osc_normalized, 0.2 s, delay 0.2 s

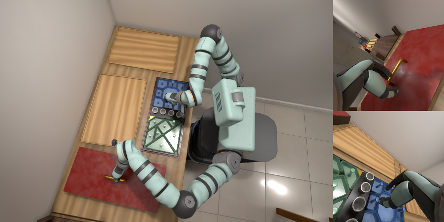R 467 -28 127, 2 -1 -100, 93 -37 2, 14, tips 13 21 105, 12 58 106, 5 37 62. L 631 350 127, -1 -1 -100, -31 -95 1, 31, tips 13 -19 104, 18 -62 105, 3 -63 105. Base. Camera 452 301 978, 3 -31 -95, -98 -18 3

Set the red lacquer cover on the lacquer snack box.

[0.067, -0.241, -0.001, 0.012, -0.001, -0.132, 0.67, 0.000, 0.000, 0.000, 0.000, 0.000, 0.000, 0.000, 0.000, 0.000, 0.079, 0.095, -0.008, 0.002, 0.002, 0.324, 0.10, 0.000, 0.000, 0.000, 0.000, 0.000, 0.000, 0.000, 0.000, 0.000, 0.000, 0.000, 0.000]
